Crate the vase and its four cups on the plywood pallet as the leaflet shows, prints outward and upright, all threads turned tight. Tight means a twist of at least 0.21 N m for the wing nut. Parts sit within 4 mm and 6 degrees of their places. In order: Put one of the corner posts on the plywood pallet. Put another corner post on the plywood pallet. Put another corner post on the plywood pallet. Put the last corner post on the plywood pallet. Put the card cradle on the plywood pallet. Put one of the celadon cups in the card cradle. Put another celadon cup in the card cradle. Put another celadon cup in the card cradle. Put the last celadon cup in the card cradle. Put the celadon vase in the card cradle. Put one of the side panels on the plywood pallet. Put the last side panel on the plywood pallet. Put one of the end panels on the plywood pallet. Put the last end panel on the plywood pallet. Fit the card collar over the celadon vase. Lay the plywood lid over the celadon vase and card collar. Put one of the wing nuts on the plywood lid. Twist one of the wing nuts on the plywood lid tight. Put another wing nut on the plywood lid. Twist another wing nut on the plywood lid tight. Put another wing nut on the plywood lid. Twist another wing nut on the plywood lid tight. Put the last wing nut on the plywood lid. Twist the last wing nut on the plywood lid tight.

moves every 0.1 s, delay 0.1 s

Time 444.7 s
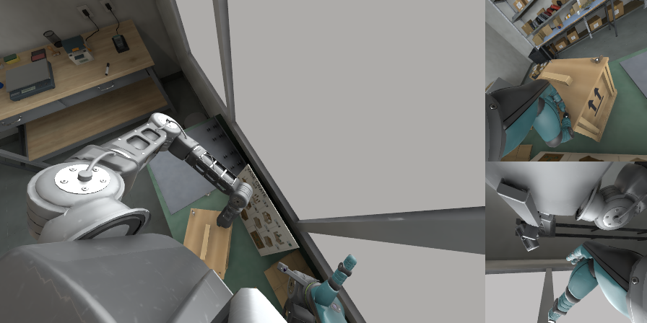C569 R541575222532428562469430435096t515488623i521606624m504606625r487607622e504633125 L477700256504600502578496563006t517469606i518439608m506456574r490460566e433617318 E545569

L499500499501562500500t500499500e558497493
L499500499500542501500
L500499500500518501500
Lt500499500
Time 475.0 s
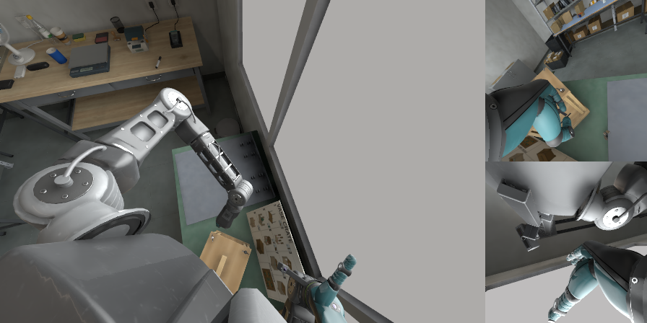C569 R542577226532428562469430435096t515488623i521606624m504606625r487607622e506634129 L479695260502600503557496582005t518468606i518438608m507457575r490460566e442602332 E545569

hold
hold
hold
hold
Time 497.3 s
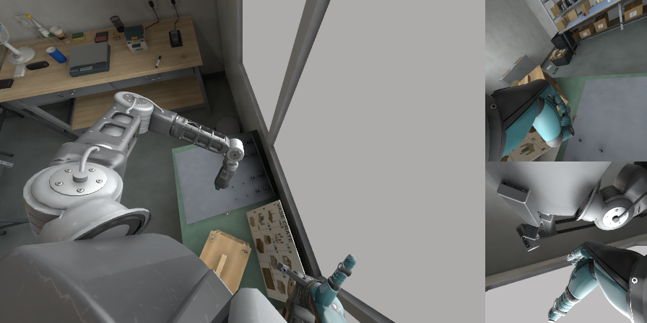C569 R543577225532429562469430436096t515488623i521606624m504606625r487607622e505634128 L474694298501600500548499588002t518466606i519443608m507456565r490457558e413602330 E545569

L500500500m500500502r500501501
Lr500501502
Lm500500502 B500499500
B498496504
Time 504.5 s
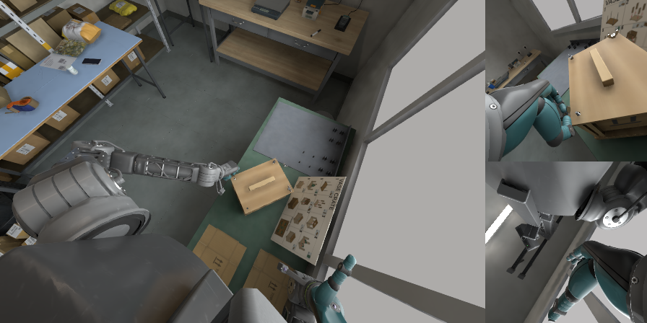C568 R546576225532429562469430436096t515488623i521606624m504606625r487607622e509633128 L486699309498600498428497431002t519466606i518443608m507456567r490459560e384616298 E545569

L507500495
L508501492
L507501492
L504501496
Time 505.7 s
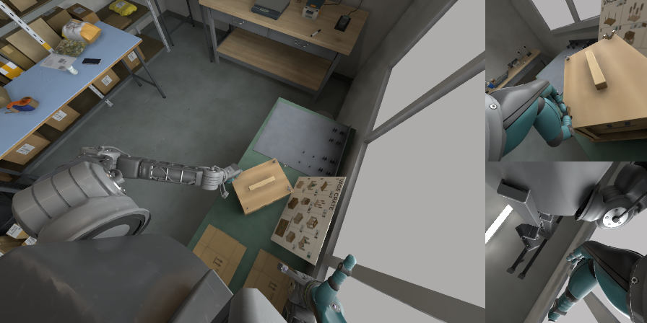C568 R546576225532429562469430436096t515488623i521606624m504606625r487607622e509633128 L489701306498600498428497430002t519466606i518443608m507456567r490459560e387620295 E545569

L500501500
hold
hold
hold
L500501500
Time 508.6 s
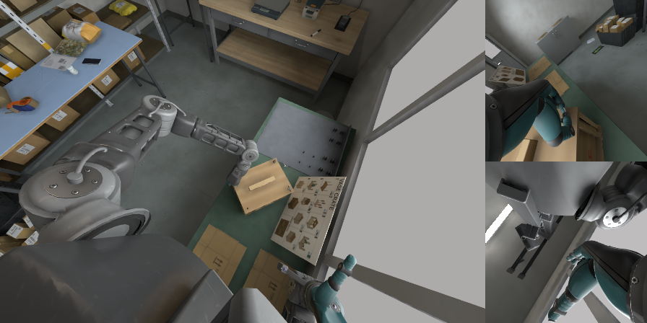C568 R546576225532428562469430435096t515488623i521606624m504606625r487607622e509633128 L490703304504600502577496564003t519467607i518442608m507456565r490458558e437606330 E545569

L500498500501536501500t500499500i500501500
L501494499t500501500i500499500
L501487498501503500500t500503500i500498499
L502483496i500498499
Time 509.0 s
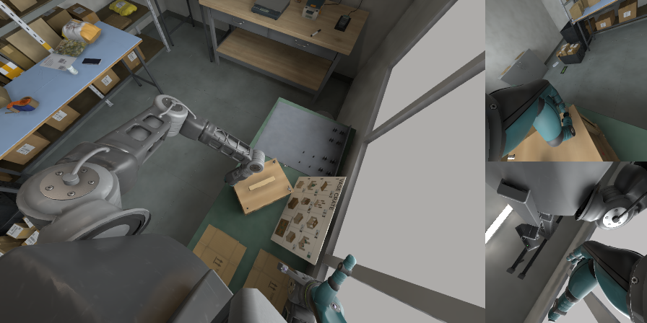C568 R546576225532429562469430436096t515488623i521606624m504606625r487607622e509633128 L490701304504600501593496537006t519469607i518441608m507456565r490458558e441605330 E545569

L502489495
L502496495t499498499i499498500m500501503r500501502
L501500496i500499500m500501506r500501505
Lm500500506r500501505
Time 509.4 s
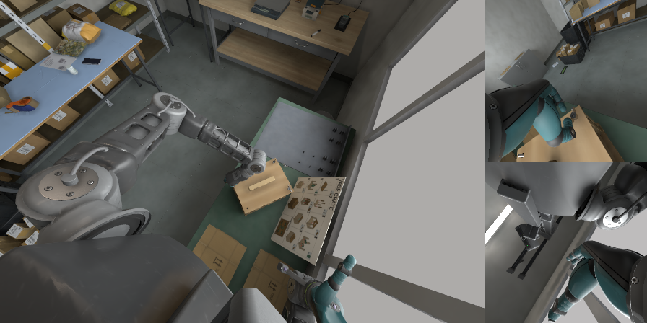C568 R546576225532429562469430436096t515488623i521606624m504606625r487607622e509633128 L491698302504600502593495536006t518468606i518439608m507457568r490459560e441604331 E545569

Lt499499500m500500505r500501505
Lm500500504
Lr500500502
hold
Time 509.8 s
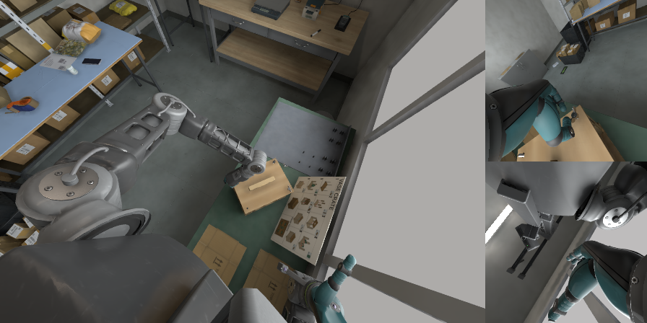C568 R546577225532429562469430436096t515488623i521606624m504606625r487607622e509633128 L491698302504600502593495536005t518468606i518438608m507457574r490460565e441604331 E545569

L499500502500495500500r500500501e499497502
L498500506499473500500e486497503
L497500509499451500500e470498502
L497500508499439501500e460498500
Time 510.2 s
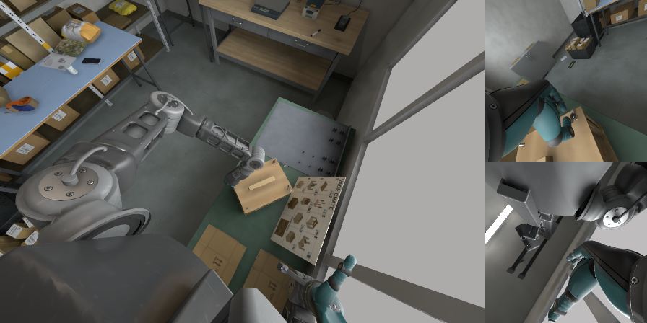C568 R550574227532429562469430436096t515488623i521606624m504606625r487607622e512631130 L495695306503600503575496566005t518467606i518438608m507457574r490460566e440601334 E545569

L500499503499437500500e457496499
L501499502499437500500
L501499502499437500500
L500500502499437500500
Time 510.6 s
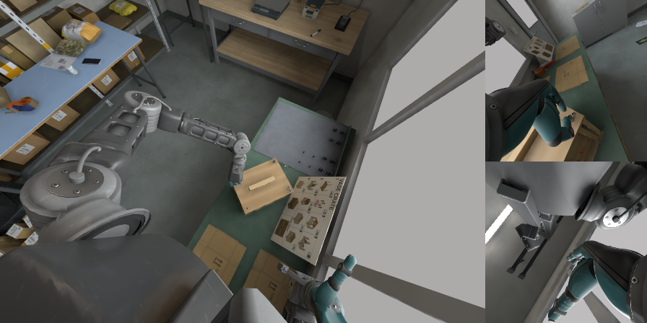C568 R545576225532429562469430436096t515488623i521606624m504606625r487607622e509633128 L490698305500600504496496600005t518467606i518438608m507457574r490460566e418602330 E545569

L500500501500439499500e457485493
L500499501500447499500
L500499501499456499500
L500500501499461499500
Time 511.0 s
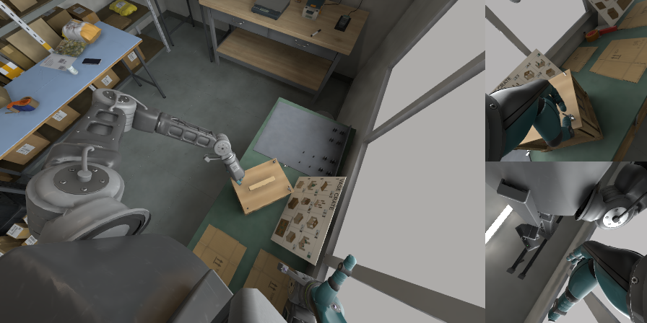C568 R546576225532429562469430436096t515488623i521606624m504606625r487607622e509633128 L490698306497600503428496569005t518467606i518438608m507457574r490460566e404596328 E545569

L500500500500464499500e480498491
L500499499500467499500e478506485
L500500499499469499500e478512481
L499500500499469500500
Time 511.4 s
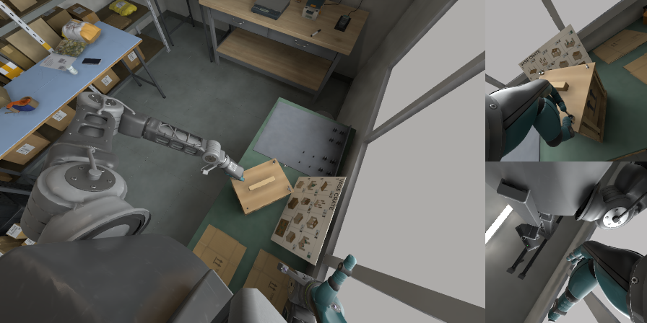C568 R545576225532429562469430436096t515488623i521606624m504606625r487607622e509633128 L490698306497600501404497528005t518467606i518438608m507457574r490460566e395598322 E545569

L500500500500467500500
L500500500500465500500
L500500500500464500500
L500500501500460500500
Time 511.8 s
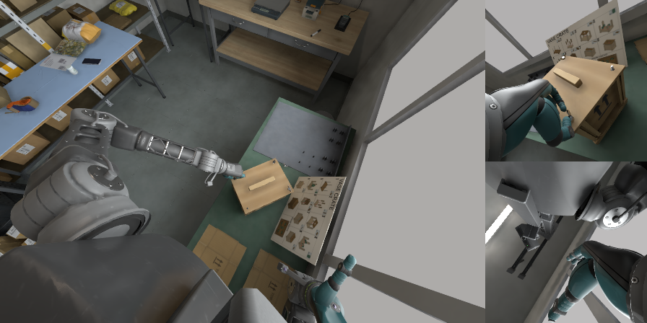C568 R546576225532429562469430436096t515488623i521606624m504606625r487607622e509633128 L490698305497600499401497487005t518467606i518438608m507457574r490460566e390603316 E545569

L500501501501450500500
L499504501501451500500
L499509500501469500500
L500511501501498500500
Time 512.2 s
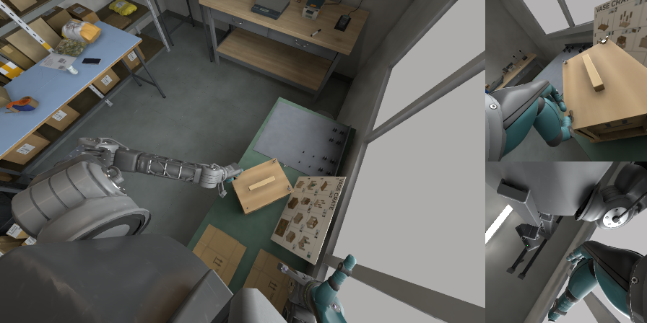C568 R546576225532429562469430436096t515488623i521606624m504606625r487607622e509633129 L489699306499600497430497429005t518467606i518438608m507457574r490460566e387619298 E545569

L501509500501531501500
L501503500500549501500
L500500502500548500500
L501499500500541499500
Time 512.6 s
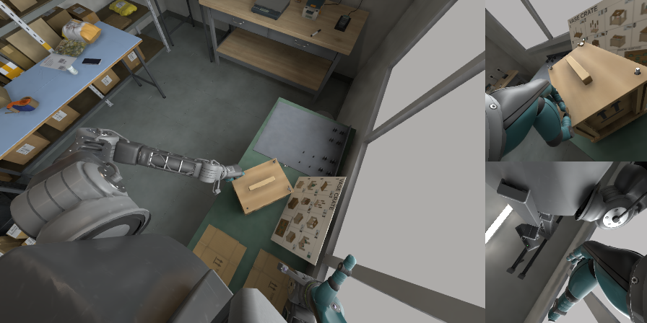C568 R546576226532429562469430436096t515488623i521606624m504606625r487607622e509633128 L490702306496600499403496474006t518468607i518438608m507457574r490460566e389609310 E545569

L501500500500538499500
L500499501500535500500
L500499501500531500500t499500500
L500500500500529500500
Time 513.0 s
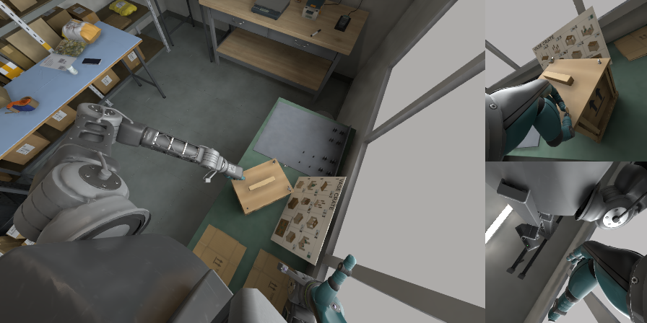C568 R546576225532429562469430436096t515488623i521606624m504606625r487607622e509633128 L490701305497600502403497523006t518468607i518438608m507457574r490460566e396600321 E545569

L500500501500529500500
L501500500500532500500
L501499500499536500500t498500500
L501499499499538500500
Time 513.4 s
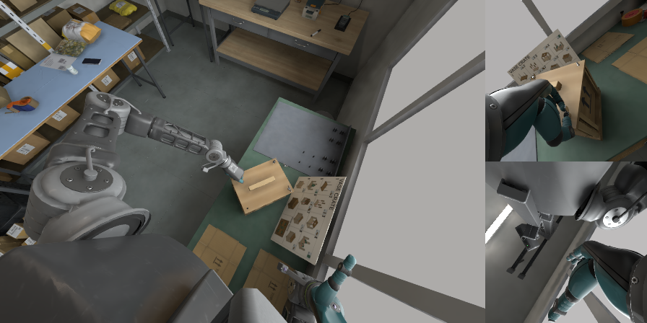C568 R545576225532429562469430436096t515488623i521606624m504606625r487607622e509633128 L490702306498600503422496563006t518468606i518438608m507457574r490460566e403598326 E545569

L501499499500542500500
L501500498500551500500i500501499
L501500498500559501500i500502499e542513507
L500500498500563501500
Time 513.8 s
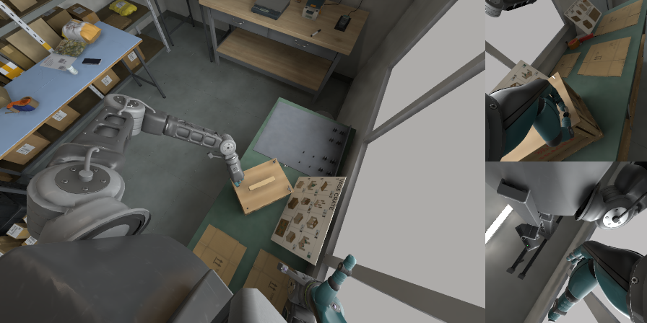C568 R546576225532429562469430436096t515488623i521606624m504606625r487607622e509633128 L490702305500600504480496598006t517468607i518438608m507457574r490460566e415603328 E545569

L500500498501564501500
L499500498501564501500e547506504
L498500498501564501500t500499499
L498500499501563501500
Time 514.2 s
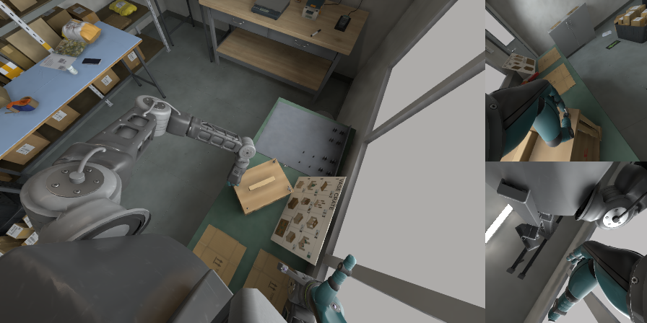C568 R546576226532429562469430436096t515488623i521606624m504606625r487607622e508634129 L490702305504600503564495576006t517468607i518439608m507457574r490460566e433606330 E545569

L498499500500545501500
L500499500500499501500e502498501
L501498500500458501500e479497501
L501495501500440500500
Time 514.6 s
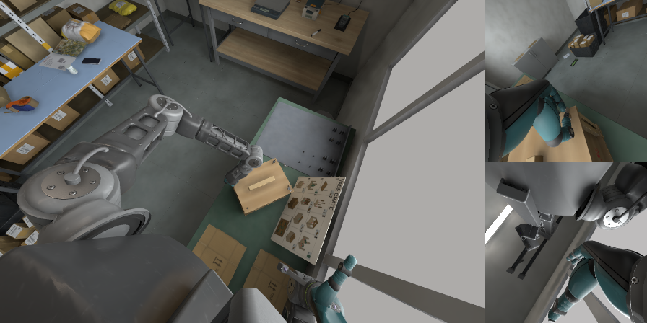C568 R550574227532429562469430436096t515488623i521606624m504606625r487607622e512631130 L494698307503600503572496569005t517468606i518439607m507457574r490460566e440603332 E545569

L501494501499437500500i500499500
L500493501499436500500
L500493501499436500500t501500501e452486497
L500494501499437499500e453483496
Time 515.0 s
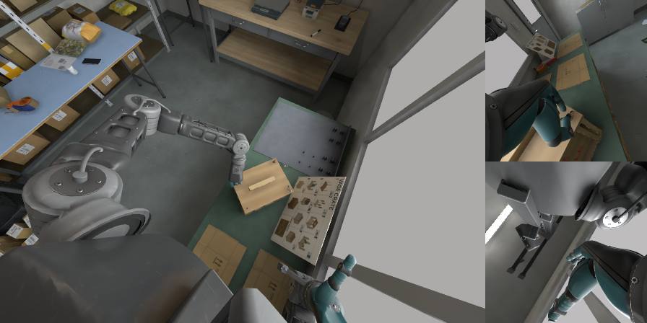C568 R546576225532429562469430436096t515488623i521606624m504606625r487607622e509633128 L490699305500600504502496600005t517467606i518438607m507457574r490460566e421604330 E545569

L501496501499440499500e458483494
L500498501499448499500
L501499501499456499500
L500500501499461499500
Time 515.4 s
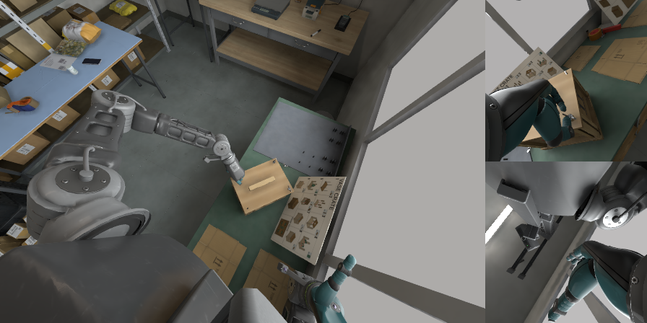C568 R546577225532429562469430436096t515488623i521606624m504606625r487607622e509633128 L490698306497600503426496567005t518467607i518438607m507457574r490460566e403597327 E545569

L500499499499464499500e479500489
L500499499500467499500e477508483
L499500499500469500500e477513480
L499500500500469500500
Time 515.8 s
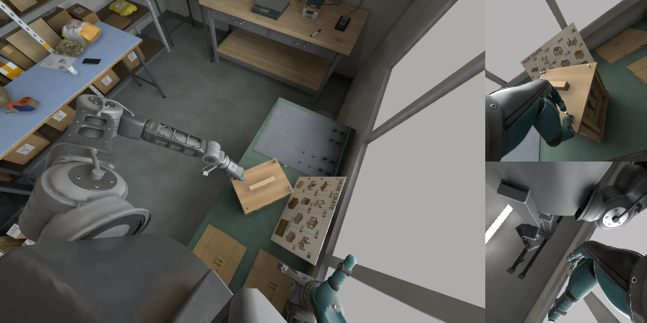C568 R546577225532429562469430436096t515488623i521606624m504606625r487607622e509633128 L490698306497600501405497530005t518467607i518438607m507457574r490460566e396598323 E545569

L500500500499467500500
L501500500500465499500
L500500501500464500500
L499501501500457500500
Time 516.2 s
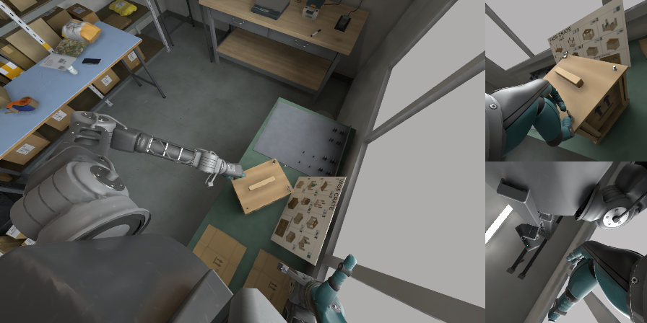C568 R546576225532429562469430436096t515488623i521606624m504606625r487607622e509634128 L490698305497600499401497483005t518467607i518438607m507457574r490460566e389604314 E545569

L500501501500447500500
L499505500501455500500
L499510500501476500500
L500511501501509500500
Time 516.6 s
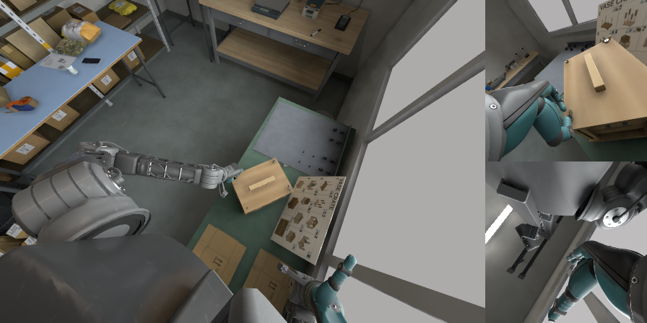C568 R550574227532429562469430436096t515488623i521606624m504606625r487607622e512631131 L494697308499600497430497429005t518467607i518438607m507457574r490460566e391617299 E545569

L501507499501539501500
L501502501501551500500
L501500502500546500500
L501500500500540500500
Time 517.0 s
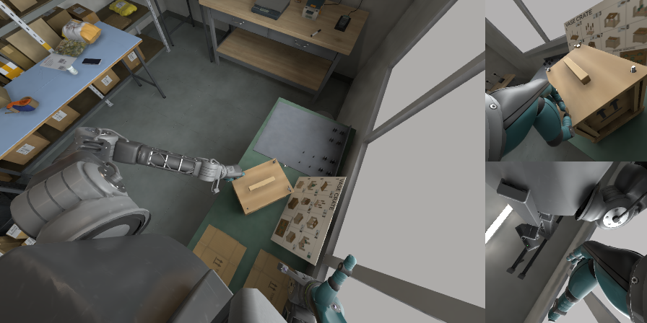C568 R545576225532429562469430436096t515488623i521606624m504606625r487607622e509633128 L490702305497600500402497478006t519468607i518438607m507457574r490460566e389609310 E545569

L500499500500537500500t499500499
L500499501500533499500
L500500501499530500500t498500500i500501501
L500500501500530500500t498500500
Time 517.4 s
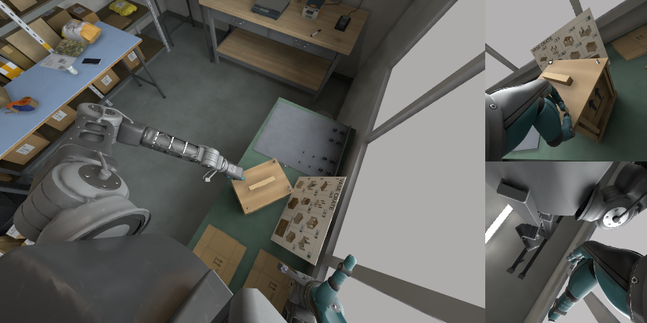C568 R545576225532429562469430436096t515488623i521606624m504606625r487607622e509633128 L490702305497600501403497525006t518468606i518438608m507457574r490460566e396600321 E545569

L500499501500530500500i500501500
L500500501500533500500
L501499500500536500500i500501499
L502499499500539500500
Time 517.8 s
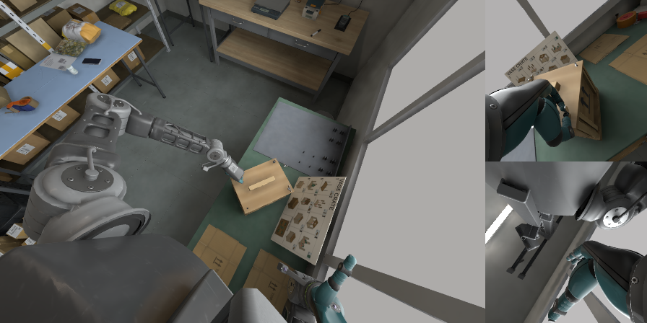C568 R546576225532429562469430436096t515488623i521606624m504606625r487607622e509633128 L490702306498600503425496566006t518468606i518438608m507457574r490460566e403599326 E545569

L501499499500545500500
L501500498500554500500
L501500498500561500500i500502499e544512507
L500500498500563501500
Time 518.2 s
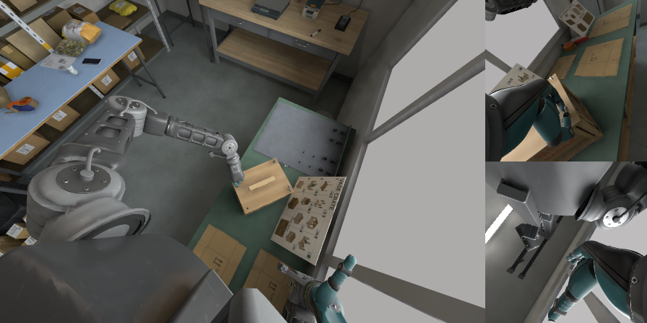C568 R545576225532429562469430436096t515488623i521606624m504606625r487607622e509633128 L490702305500600504476496597006t517468606i518438608m507457574r490460566e411603327 E545569

L499499499500563501500
L499500499501563501500e545505503
L498500499501564500500t499499500
L498500500501564501500
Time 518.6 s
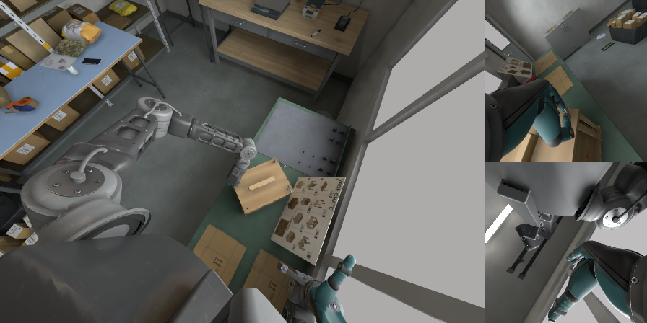C568 R546577225532428562469430436096t515488623i521606624m504606625r487607622e508633128 L490702305504600503569495572006t517468606i518439608m507457574r490460566e433607329 E545569

L499500500501548501500
L500499500501524501500
L499500500
hold
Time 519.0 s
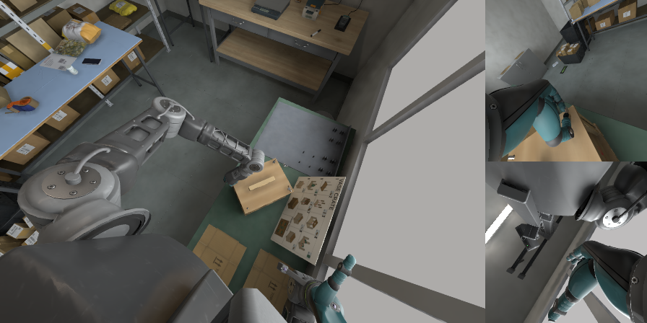C568 R546577225532429562469430436096t515488623i521606624m504606625r487607622e509633128 L490702305504600502593496536006t517468607i518439608m507457574r490460566e440607329 E545569

Lt500499499i500501500
L500499500499485500500i500500499
L501498500499461500500t501499499i500500499e481499502
L500497501499443500500i500499500
